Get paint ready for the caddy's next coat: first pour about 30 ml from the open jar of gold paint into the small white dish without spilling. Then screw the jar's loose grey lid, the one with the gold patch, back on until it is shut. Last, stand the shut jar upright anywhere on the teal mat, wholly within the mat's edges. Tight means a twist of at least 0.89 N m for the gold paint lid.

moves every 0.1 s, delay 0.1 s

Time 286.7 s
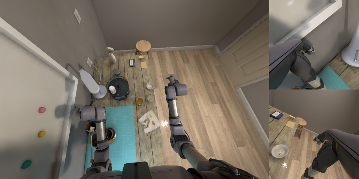C568 R570677333494599510521492597096t515488623i526605624m505606625r484606622l460602603e563646225 L405671280500599514598503481096t515512623i526395624m505394625r484394622l460398603e452647193

hold
B500497500
B501490501
B503480501
B504469502
B505460502
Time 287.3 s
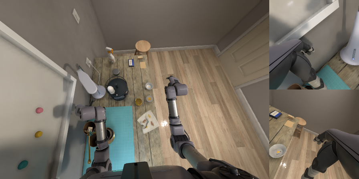C569 R575681335493599509520492598096t515488623i526605624m505606625r484606622l460602603e569650227 L411674280500599514598503482096t515512623i526395624m505394625r484394622l460398603e459650193

B507451503
B508444503
B508439504
B509435504
B509432504
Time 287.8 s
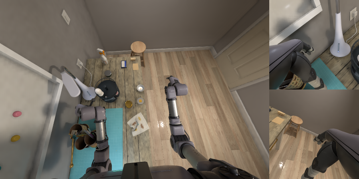C569 R578683330494599509522492597096t515488623i526605624m505606625r484606622l460602603e570652222 L413677278500599514598503480096t515512623i526395624m505394625r484394622l460398603e458653191

B510429504
B509431504
B509434504
B508438504
B508443503
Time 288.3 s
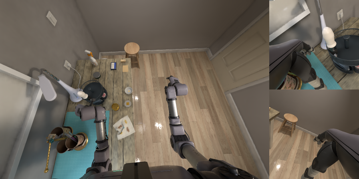C569 R578680333494599509520492598096t515488623i526605624m505606625r484606622l460602603e571649224 L413673279500599514598503482096t515512623i526395624m505394625r484394622l460398603e460649192

B507449503
B506455502
B504466502
B503475502
B502485501
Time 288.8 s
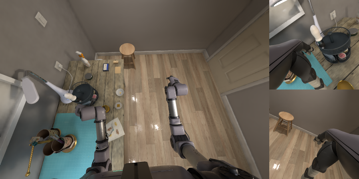C569 R577679338494599509520492598096t515488623i526605624m505606625r484606622l460602603e571648230 L413673283500599514598503482096t515512623i526395624m505394625r484394622l460398603e460649197

B501494501
B500497506
B500493514
B501486524
B501481533
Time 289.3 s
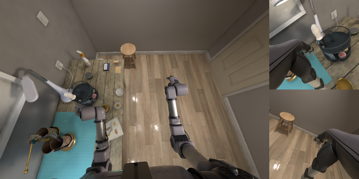C569 R569682337493599509519492598096t515488623i526605624m505606625r484606622l460602603e564651229 L406676281500599514599503483096t515512623i526395624m505394625r484394622l460398603e454652195

B502476542
B502472550
B503468556
B503465563
B504461570
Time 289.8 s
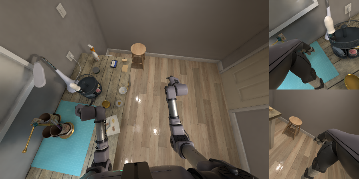C569 R573682337493599509516492598096t515488623i526605624m505606625r484606622l460602603e572650229 L412675275499599514599503486096t515512623i526395624m505394625r484394622l460398603e463651191

B504459574
B505456579
B505455581
B506453585
B505453585
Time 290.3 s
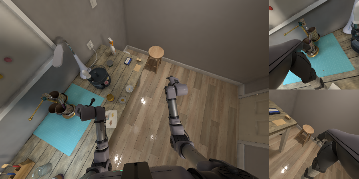C569 R572683337493599509514492599096t515488623i526605624m505606625r484606622l460602603e571652229 L411676273499599514599503488096t515512623i526395624m505394625r484394622l460398603e463652189

B505453584
B505453584
B505455582
B505457577
B504460572
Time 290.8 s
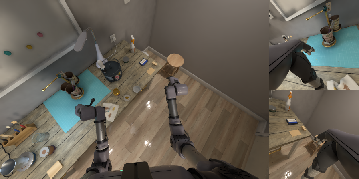C569 R569682338493599509516492598096t515488623i526605624m505606625r484606622l460602603e567651230 L408675276499599514599503486096t515512623i526395624m505394625r484394622l460398603e458651191

B504462568
B503466561
B503469556
B502474547
B502479539
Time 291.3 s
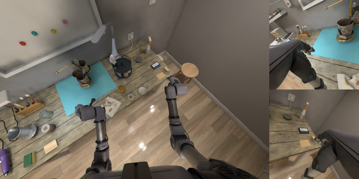C569 R567681340493599509517492598096t515488623i526605624m505606625r484606622l460602603e564649232 L405674280499599514599503485096t515512623i526395624m505394625r484394622l460398603e454650195

B501484529
B500488521
B500493512
hold
hold
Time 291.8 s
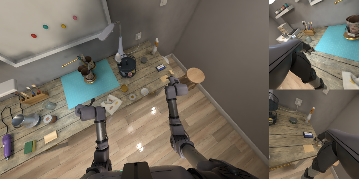C568 R572681335494599509520492598096t515488623i526605624m505606625r484606622l460602603e565650227 L407674281500599514598503482096t515512623i526395624m505394625r484394622l460398603e454650194

hold
hold
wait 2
Rr500499500
Rr502482501l501495503
Rr504452489l507468506
